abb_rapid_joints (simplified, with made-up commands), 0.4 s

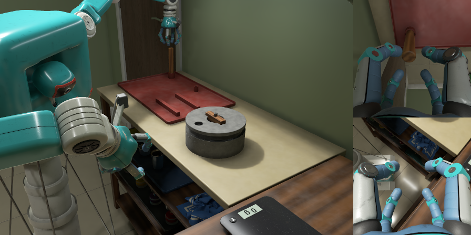R joints 54 76 -47 104 -56 64 -102, 451 -244 961, 3 71 -70, 69 -53 -50, 53, tips 0 -33 123, 34 0 123, 0 33 123, -33 0 123. L joints 30 115 -64 61 -51 75 -136, 227 794 954, -1 0 -100, 0 -100 0, 43, tips 0 28 123, 29 0 123, 0 -28 123, -29 0 123. Torso joints 395. Base. Camera 706 -782 1342, -25 86 -44, 96 27 -2
T_ROB_R: MoveAbsJ [53.8,76.4,-46.9,104.4,-56.0,63.7,-102.3], v10, fine, tool0;
T_ROB_R: g_MoveTo 53.3;
T_ROB_R: Set_thumb [0.0,-33.5,123.1];
T_ROB_R: Set_index [33.8,0.0,123.2];
T_ROB_R: Set_middle [0.0,33.2,123.0];
T_ROB_R: Set_ring [-33.2,0.0,123.1];
T_ROB_L: MoveAbsJ [30.3,114.9,-64.4,60.6,-51.1,75.0,-135.7], v10, fine, tool0;
T_ROB_L: g_MoveTo 42.9;
T_ROB_L: Set_thumb [0.0,27.8,122.8];
T_ROB_L: Set_index [28.6,0.0,122.9];
T_ROB_L: Set_middle [0.0,-28.4,122.8];
T_ROB_L: Set_ring [-28.9,0.0,122.5];
Set_torso [394.6];
Set_base [0.0,0.0,0.0];

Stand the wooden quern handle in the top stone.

T_ROB_R: g_MoveTo 53.4;
T_ROB_R: Set_thumb [0.0,-33.8,123.0];
T_ROB_R: Set_index [33.9,0.0,122.4];
T_ROB_R: Set_middle [0.0,33.1,122.9];
T_ROB_R: Set_ring [-33.1,0.0,122.6];
T_ROB_L: MoveAbsJ [30.0,114.0,-64.8,58.4,-50.9,75.2,-137.3], v30, fine, tool0;
T_ROB_L: g_MoveTo 43.2;
T_ROB_L: Set_thumb [0.0,28.7,122.9];
T_ROB_L: Set_index [28.5,0.0,122.9];
T_ROB_L: Set_middle [0.0,-28.3,122.9];
T_ROB_L: Set_ring [-28.7,0.0,122.6];
